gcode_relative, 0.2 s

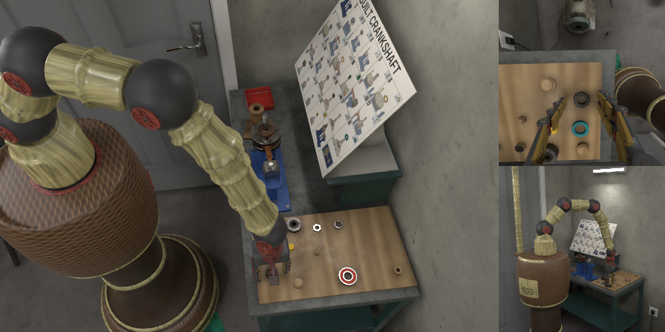R 434 -368 37, -1 1 -100, -96 28 1, 65. Base. Camera 302 -709 1096, 17 55 -82, 92 -39 -7

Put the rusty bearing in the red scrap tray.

G91 G1 X4.2 Y4.9 Z35.9
